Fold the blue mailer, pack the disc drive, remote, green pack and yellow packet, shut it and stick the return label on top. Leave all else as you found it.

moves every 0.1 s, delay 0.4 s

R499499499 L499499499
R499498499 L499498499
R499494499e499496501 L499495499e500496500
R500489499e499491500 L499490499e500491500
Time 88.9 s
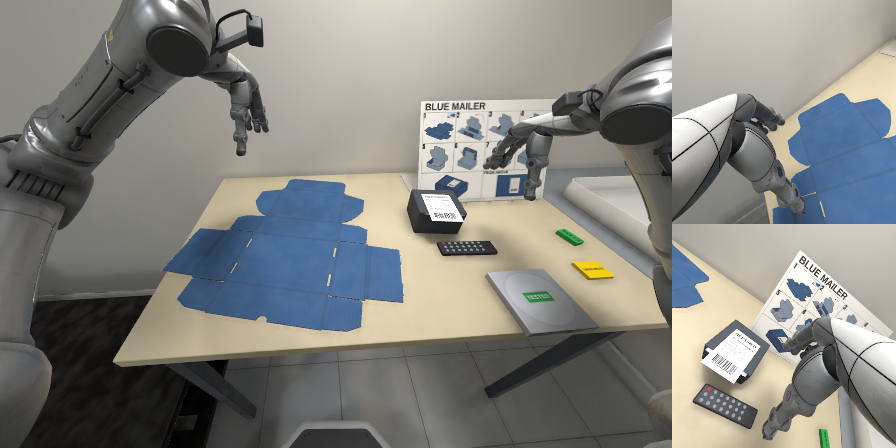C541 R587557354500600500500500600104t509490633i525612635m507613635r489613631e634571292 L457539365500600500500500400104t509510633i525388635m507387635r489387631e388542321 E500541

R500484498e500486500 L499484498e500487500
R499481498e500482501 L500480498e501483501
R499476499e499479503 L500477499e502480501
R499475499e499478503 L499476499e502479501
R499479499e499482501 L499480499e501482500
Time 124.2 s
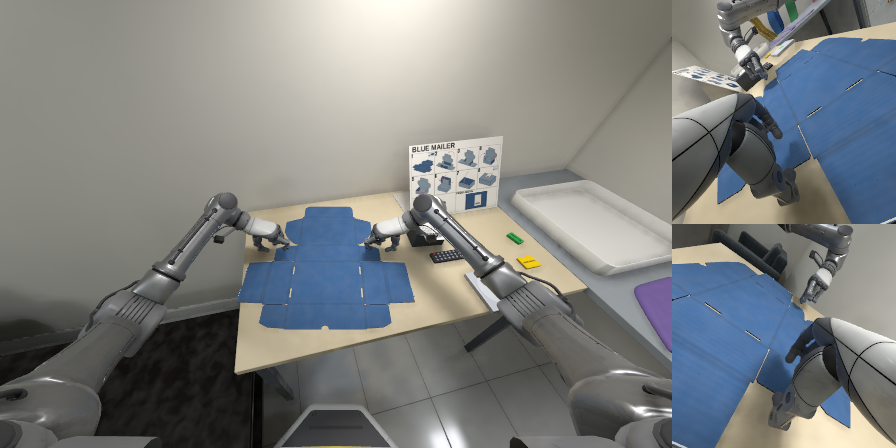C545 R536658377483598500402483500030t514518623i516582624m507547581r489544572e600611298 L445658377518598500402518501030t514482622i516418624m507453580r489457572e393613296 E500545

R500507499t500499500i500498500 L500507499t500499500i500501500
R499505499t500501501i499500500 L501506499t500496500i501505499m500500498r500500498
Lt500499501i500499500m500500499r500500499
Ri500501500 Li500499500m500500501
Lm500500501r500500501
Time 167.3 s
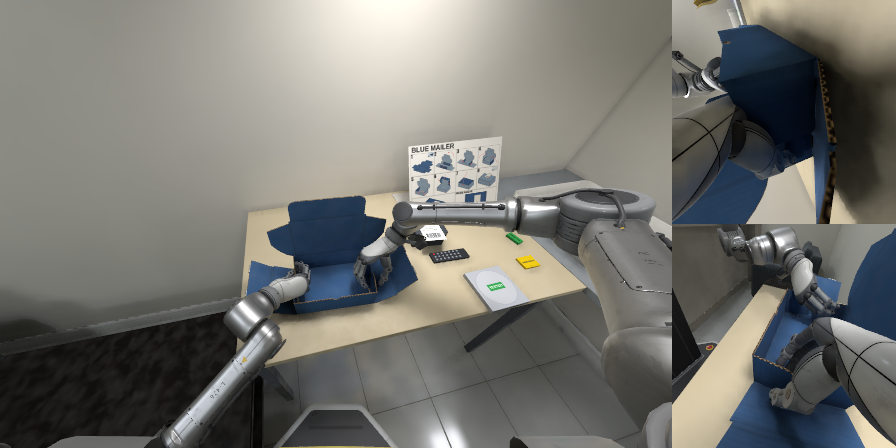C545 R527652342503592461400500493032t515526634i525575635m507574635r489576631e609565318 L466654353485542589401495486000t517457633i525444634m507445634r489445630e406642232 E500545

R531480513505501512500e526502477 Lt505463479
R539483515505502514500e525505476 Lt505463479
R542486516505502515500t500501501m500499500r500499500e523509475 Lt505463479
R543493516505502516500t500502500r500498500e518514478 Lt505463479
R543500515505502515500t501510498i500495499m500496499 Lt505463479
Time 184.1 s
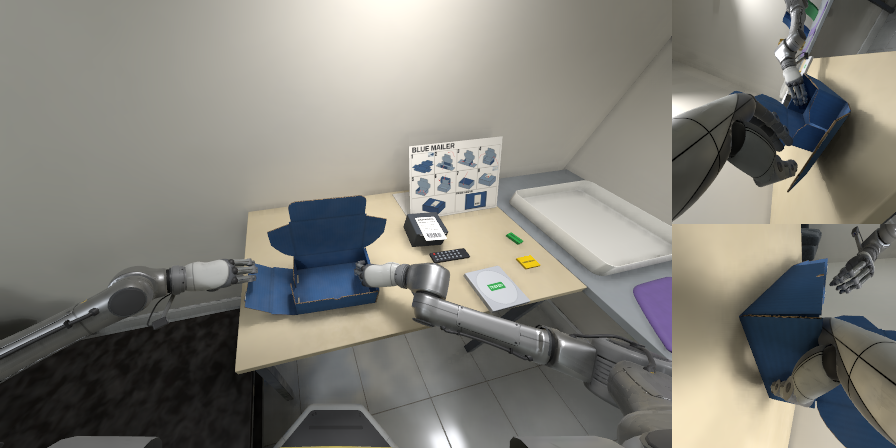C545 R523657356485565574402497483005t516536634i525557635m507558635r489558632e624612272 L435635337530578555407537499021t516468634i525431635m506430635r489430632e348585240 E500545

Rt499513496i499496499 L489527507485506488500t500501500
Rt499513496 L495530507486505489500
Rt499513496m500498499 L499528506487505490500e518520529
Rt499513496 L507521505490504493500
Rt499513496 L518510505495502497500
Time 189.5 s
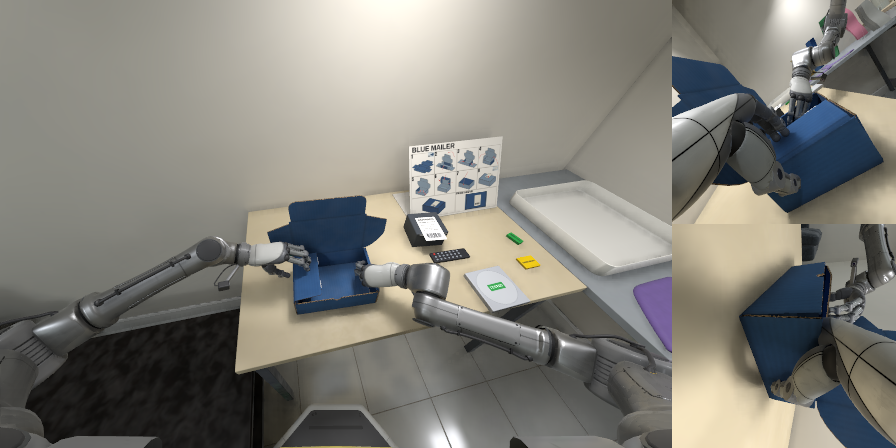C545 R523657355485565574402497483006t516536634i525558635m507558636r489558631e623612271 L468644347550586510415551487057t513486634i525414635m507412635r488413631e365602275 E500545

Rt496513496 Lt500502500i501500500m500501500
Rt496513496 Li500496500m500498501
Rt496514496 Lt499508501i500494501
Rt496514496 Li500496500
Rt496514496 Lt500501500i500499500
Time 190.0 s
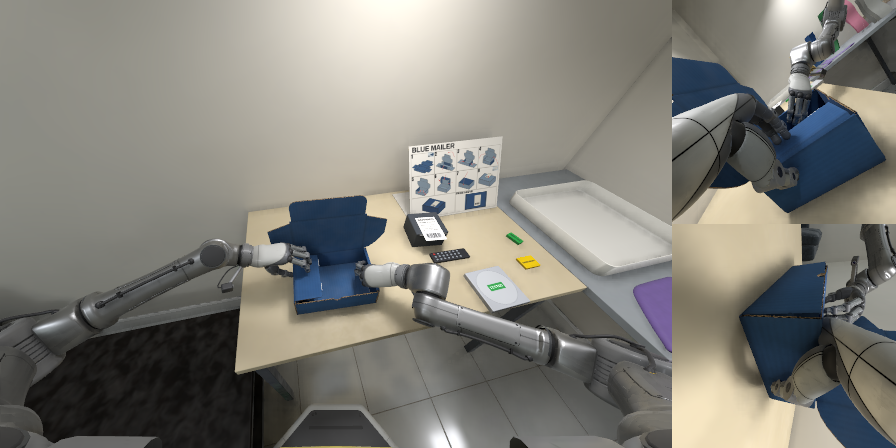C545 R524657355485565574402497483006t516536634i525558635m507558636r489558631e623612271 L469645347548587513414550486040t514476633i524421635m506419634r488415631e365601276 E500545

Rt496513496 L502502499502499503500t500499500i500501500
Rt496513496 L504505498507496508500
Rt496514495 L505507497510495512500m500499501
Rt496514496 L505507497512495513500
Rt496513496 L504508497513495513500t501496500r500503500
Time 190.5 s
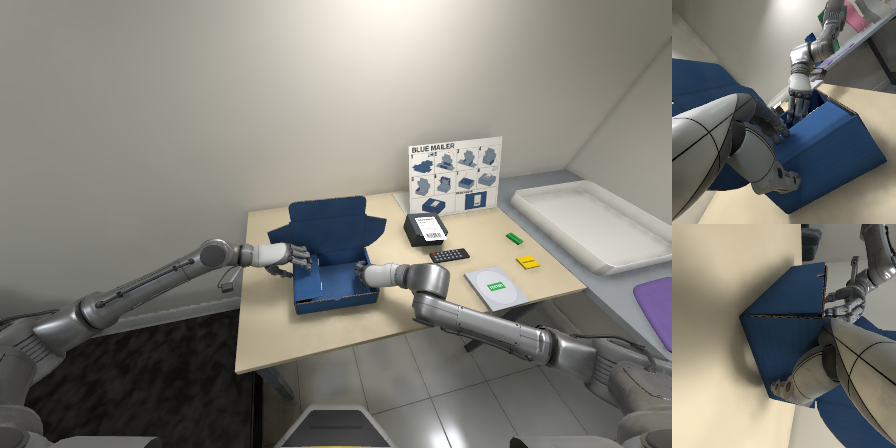C545 R523657355485565574402497483006t516536634i525558635m507558636r489558631e623612271 L469645347548587513414549486052t513484634i525415635m507416635r488415631e365601276 E500545

Rt496513496 L503508497513495513500t501492499i500504500m500503499r500506500
Rt496514496 L501508498513496513500t501492499
Rt496514496 L500508498513497513500t500493499i500505499m500503499r500504500
Rt496514496 L500508498512498512500t500494499i500505499m500502499r500503500
Rt496514495 L500507499512499513500t500495500i500505500m500502500
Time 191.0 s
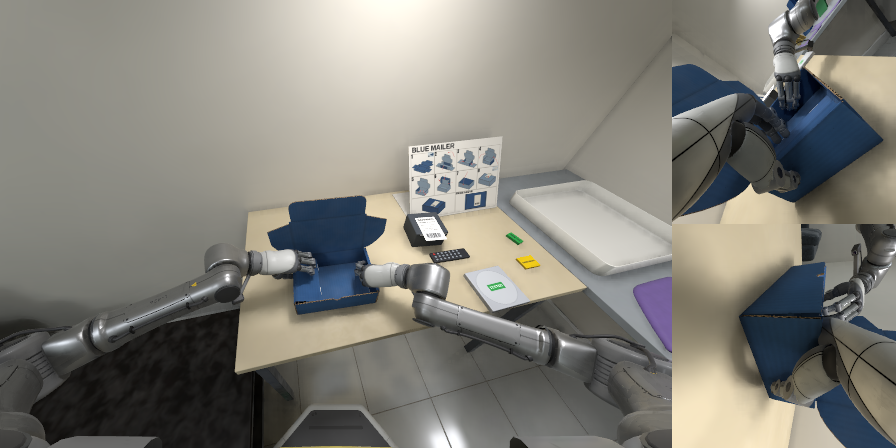C545 R523657355485565574402497483006t516536634i525558635m507558636r489558631e623612271 L470649347529590532407534487051t513483634i525415635m507415636r488416631e367606273 E500545

Rt496513495 L499506499512500513500t499495499i500504500m500502500
Rt496513495 L499506498510501513500t499495499i500504499m500502500r500501500
Rt496513496 L498505498509501513500t499493499i499506499m500504500r500503500
Rt496514496 L498504499508502512500t499493499
Rt496514496 L498503499506503512500t499493499i500505500m500503500
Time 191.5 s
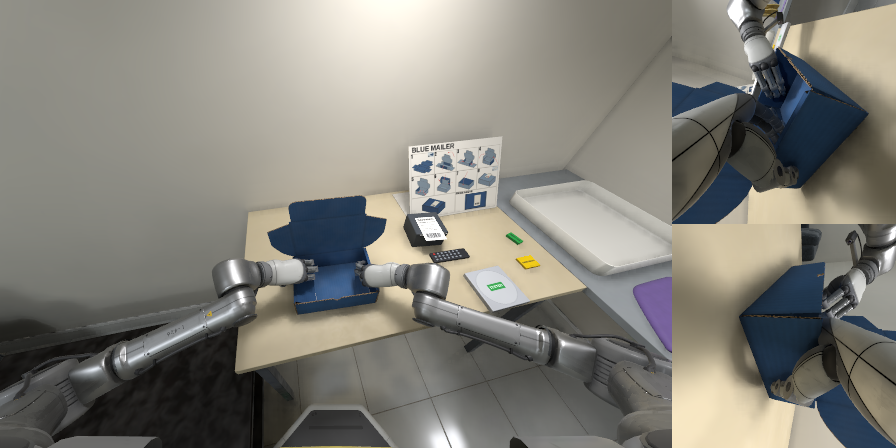C545 R523657356485565574402497483006t516536635i525558635m507558636r489558631e623612272 L470652348507585553402515489041t514476634i525420635m506419634r488423631e374618265 E500545

Rt496514496 L498503499506503512500t499492498i500507499m500503499r500502500
Rt496513496 L498503499506502508500t498492498i500507499m500503499r500502500
Rt496514496 L497504498506500501500t498492499i500507499m500504500r500502500
Rt496513496 L497505497507497494500t498491498i500507499m500503500r500502500
Rt496513496 L497505497508496489500t498491498i500508499m500503500r500502500
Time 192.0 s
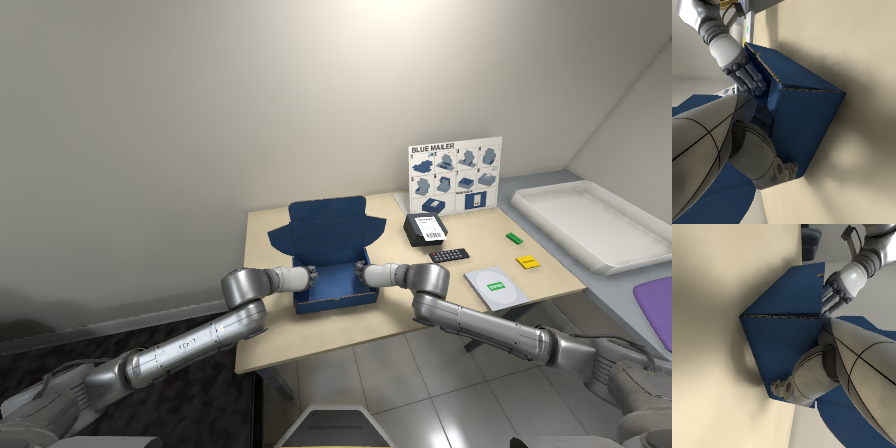C545 R523657356485565574402497483006t516536634i525558635m507558636r489558631e623612272 L468654348489574567401491493029t515469633i524425635m506424635r489426631e378622265 E500545

Rt496513496 L497505498507496489500t498489497i499510498m500504499r500503500
Rt496513496 L498505498503498494500t498488497i499511498r500503500
Rt496513496 L499504499501499498500t497487496i499512497m500503499
Rt496513496 Lt497485496i499513497m500504500r500502500
Rt496514496 Lt497484495i499514496m500504499
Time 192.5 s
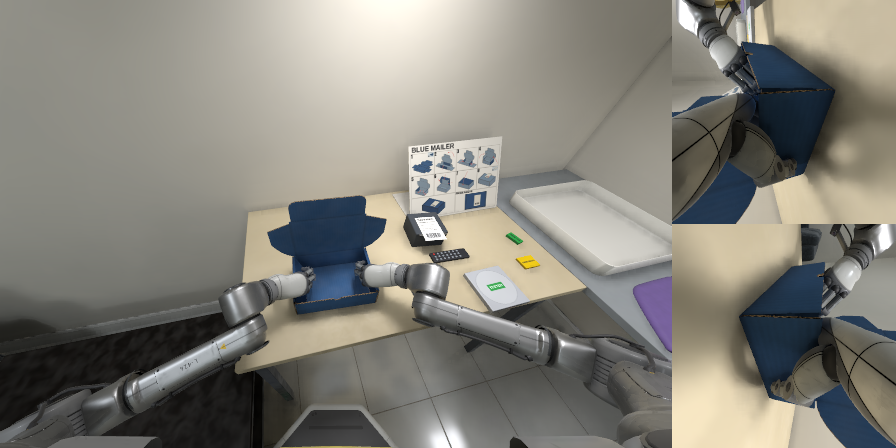C545 R523657356485565574402497483006t516536634i525558635m507558636r489558631e623612272 L467655347492565575401499490021t516465633i525428635m506429634r489429631e380626255 E500545

Rt496513496 Lt497482494m500504499r500502500
Rt496513496 L499502500t497481494i499515496m500504499
Rt496513496 L499500500t497480493i499516496m500505499
Rt496514496 L499498500t497479492i499517495m500506498
Rt496514496 L499497500t497477491i499518494m500507497r500501500
Rt496514496 L499495500t497476491
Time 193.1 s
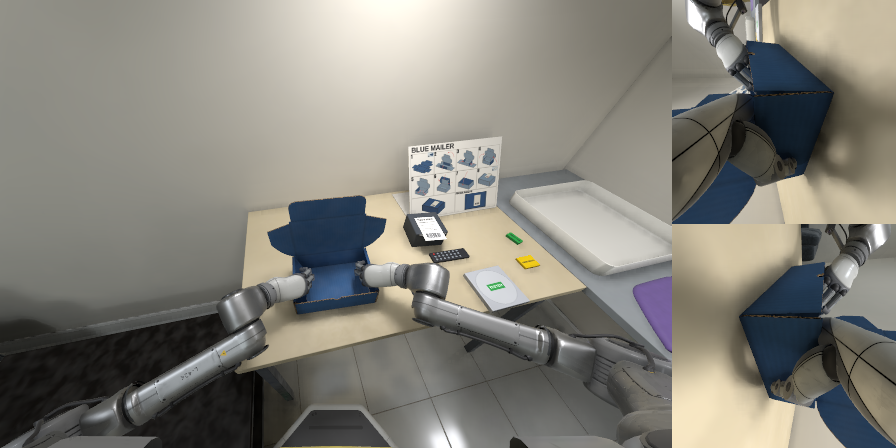C545 R523658356485565574402497483006t516536634i525558635m507558636r489558631e623612272 L467656347493564577401503488018t516465633i524429635m506432634r489433631e381629250 E500545

Rt496513495 L499494500t497475490i498519494r500501500
Rt496513495 L499496500t497474490m499507497
Rt496513495 L499498499t497473489i498520493m499508497r500501500
Rt496513496 Lt497472489i498521493m499509497
Rt496513496 Lt497471487r500501500
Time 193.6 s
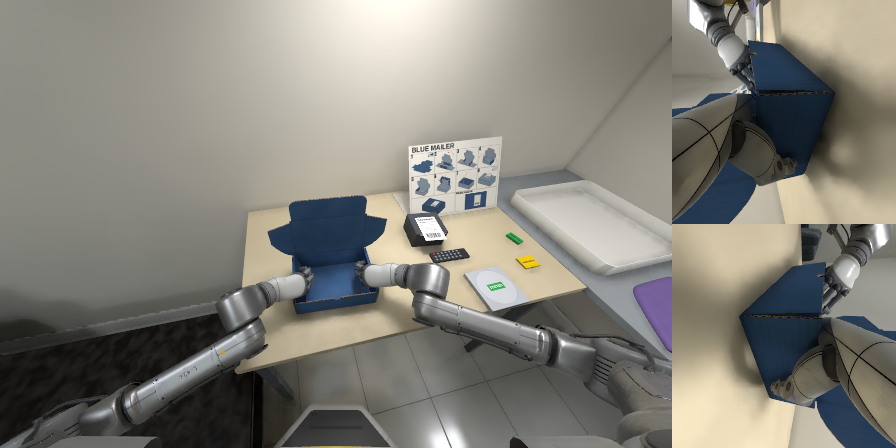C545 R523657356485565574402497483005t516537635i525558635m507558636r489558631e623612272 L467655347493564576401503488017t516464633i525429635m507433634r489434631e381628250 E500545

Rt496513496 Lt497470487i497522492m500510496
Rt496513496 Lt497469487
Rt496513496 Lt497468486i496523492
Rt496513496 Lt497467485i496523491
Rt496513496 L500498499t497466484i497524490m499511495
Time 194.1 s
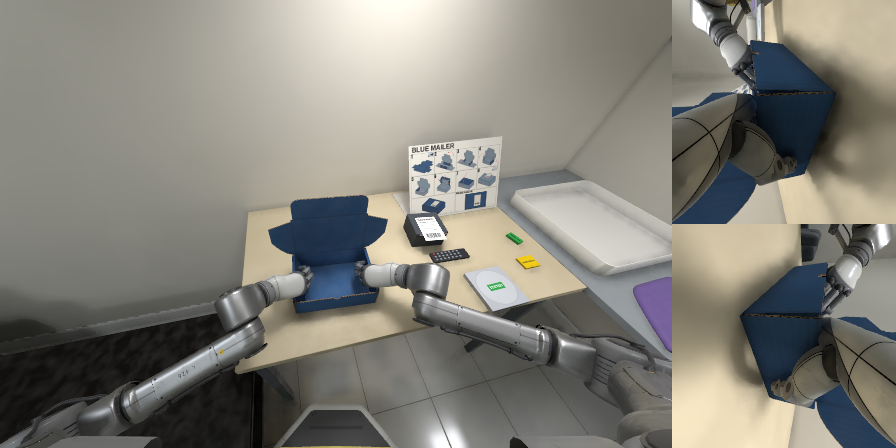C545 R523657356485565574402497482006t516537634i525558635m507558636r489558631e623612272 L467653347493564576401504488016t516464633i526430635m506433634r489436631e381628250 E500545

Rt496513496 L500497500t497465483i497525490m499512495r500502500
Rt496513496r499497498 L501497500t497466483i497523491
Rt496513496 L501496499t496467484i497519492
Rt496514496r500498499 Lt495470486i499514495m500508497r500508497
Rt496514496r500499499 Lt495470485
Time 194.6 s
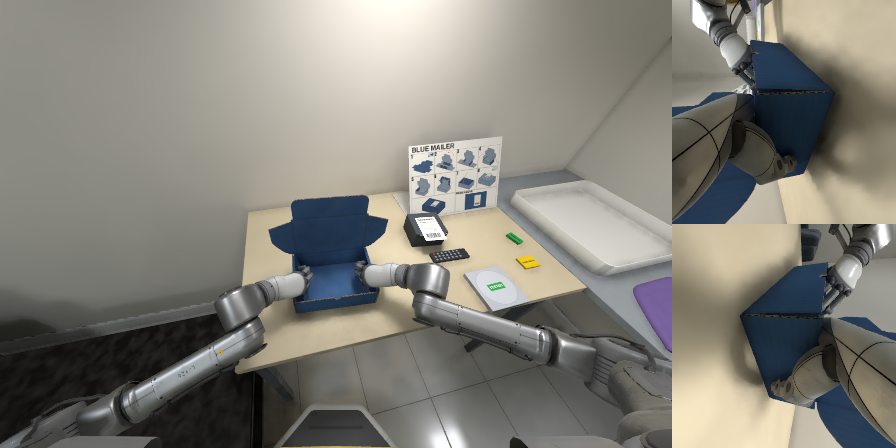C545 R523657356485565574402497482006t516537634i525558635m507558636r489558631e623612272 L467653347493564576401503488013t516463633i525432635m507434634r489436631e381628250 E500545

Rt496514496 Lt495469485i499515494m500509496
Rt496514496 Lt495467484m499509496
Rt496514496r500499500 Lt494467484
Rt496514496 Lt494467484
Rt496514495 Lt493467484i498514494
Rt496514495 Lt493467484
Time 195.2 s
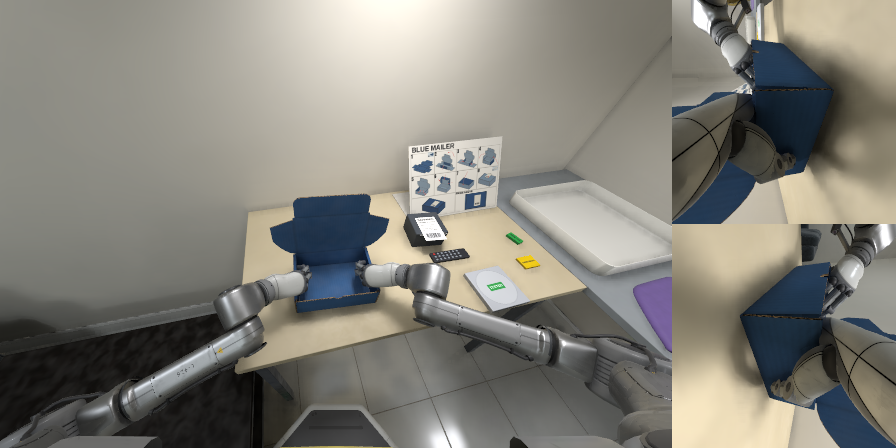C545 R524657356485565574402497482006t516536634i525558635m507558636r488558630e623612272 L467652347493564576401503488004t517459632i524440633m507439633r489438631e380627251 E500545

Rt496514495 Lt493467484r500507497
Rt496514496 L501500499t491475489i499510496m500507497r500506497
Rt496514496 L501503499t491480492i500506498m500505498r500505498
Rt496514496 L501506499t492483494i500504499m500504498
Rt496514495 L501507499t493485495i500502500m500503499r501504499
Rt496514495 L502506499t493487496i500501500r501503499
Rt496514495 L502506499t494488496m500502499
Rt496514496 L501507499t494489496i500501499r500503499
Rt496514496 L501508499t494489496m500501499
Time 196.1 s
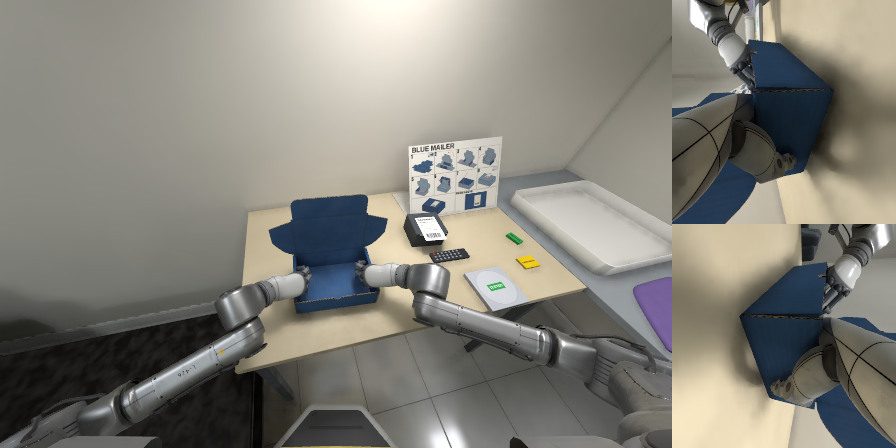C545 R524657356485565575402497483006t516536634i525558635m507558636r488558631e623612272 L466654347493564576401503488005t517460633i525440634m507439633r488439631e381628251 E500545

Rt496514496 L501508499t495489497r500502499
Rt496513496 L501509500t495489497i499500500
Rt498506498i500499499m500499499r500499500 L501510500t495489496i500499500
Rt500499500i500501500m500501500r500501500 L500510500t501488496i499502499m500499501r499500500
L500511500t501488496
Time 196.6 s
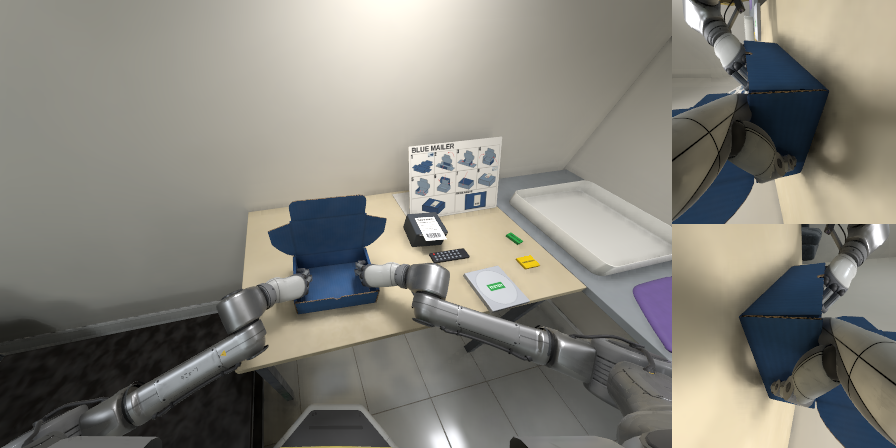C545 R524658356485565575401497483006t516536634i525558635m507558636r488558631e623612272 L467657347493564577401503488006t517462633i525439634m507439633r489440631e381629250 E500545

Ri500501500m500501500r500501500 L500512500t501488497
Rt500500499i500501500m500501500r500501500 L500513500t501489497
Rt500499500i500502500m500502500r500502500 L500514500t501488496i500501500
Rt499496499i500506500m500506500r500506500 L499514501t501488496
Rt499493500i500511500m500511500r500510500 L499514501t501489496
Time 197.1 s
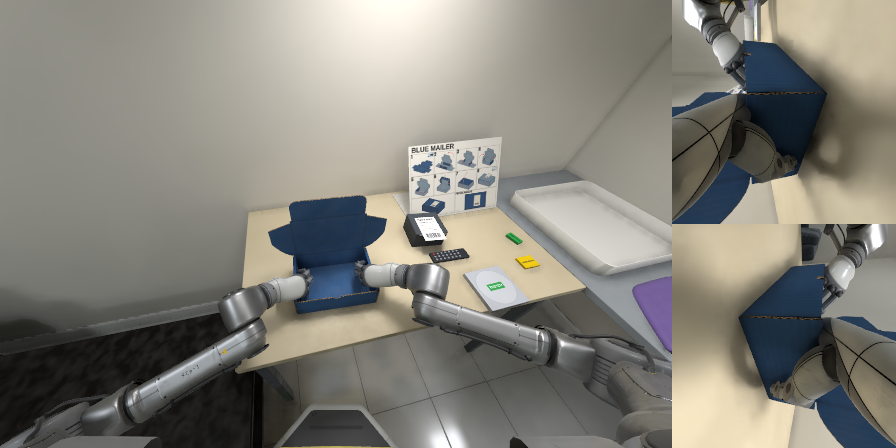C545 R523658356485565575402497483009t516534635i525559635m507559636r488559631e623612272 L467658347493566575401503488007t517462634i524440633m507439633r488439631e381628251 E500545

Rt499492500i500512501m500512500r500510500 Lt500495499
Rt499496500i500509500r500509500 Lt500500501i500500499
Rt500499500i500504500 Lt500501500i500499500m500499500r500499500
Rt500502500 Li500498500r500498500
Rt500502500 Lt500500499m500498500
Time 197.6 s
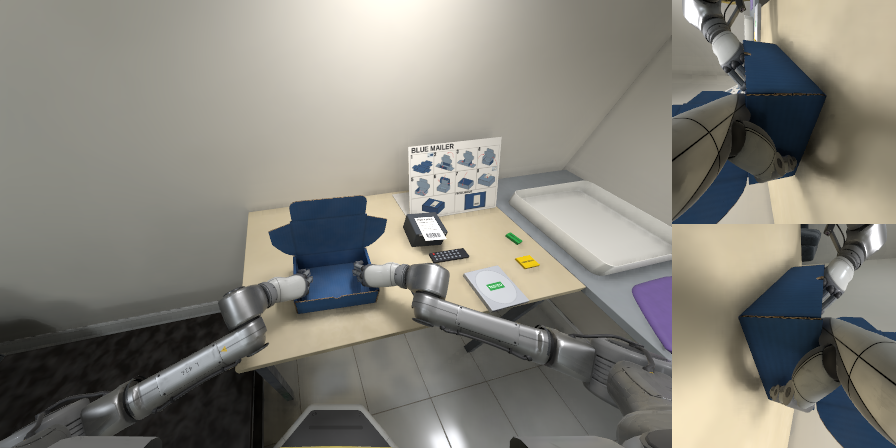C545 R523658356485565575402497483023t515528634i525567635m507568636r488567631e623612273 L467659347493568573401503488007t516463634i524440633m507439634r488439631e381628253 E500545

Rt500502500 Lr500498500
Li500501500r500499500
Lt500498499i500501500
hold
hold
Lt500497500
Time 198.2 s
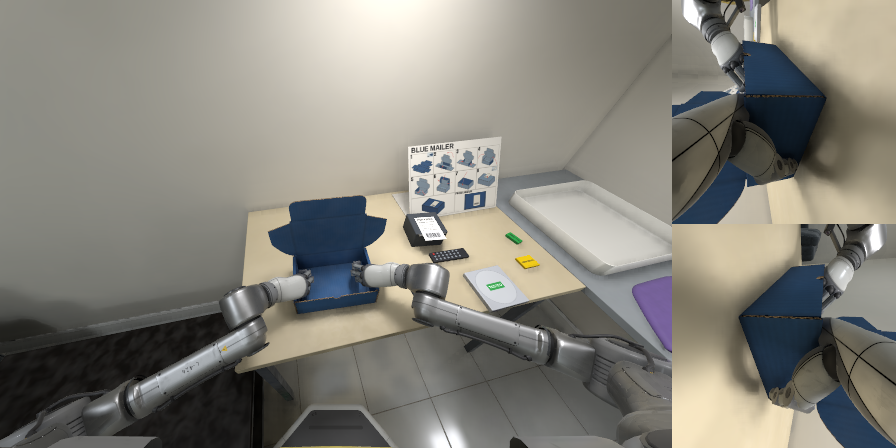C545 R523657356485565575402497483030t515527634i525573635m507573636r488574631e623612273 L467659347493569572401503488013t516466634i524439633m507437634r488437631e381628253 E500545

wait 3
R501497501 L497507502t500498499i500498500m500498500r500499500
R502492501501499500500 L497503502507501501500t500503499i500493501m500494500r500493500
R502485499 L497498502t499506499i501490501m500492501r500490501
R501479496 L498494501t499507500i501491502
R501473494 L499489499505501500500m500496501
R501469493 L500483497t500502501i500497501e499499498
R500467493 L500474495r501499500e496496503
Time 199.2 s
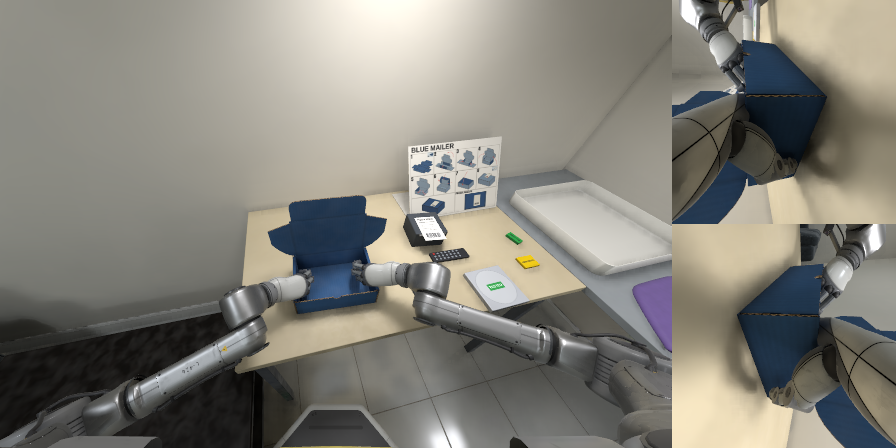C545 R524657356485565575402497483029t515528634i525573635m507573636r488574631e624611273 L467659347493569572401503487012t516465634i524439633m507435634r488436631e381628253 E500545

R500469494 L501467493e493493508
R500481496 L501463492e492491512
R500494498 L501464493e494492513
L501478495
L501492498
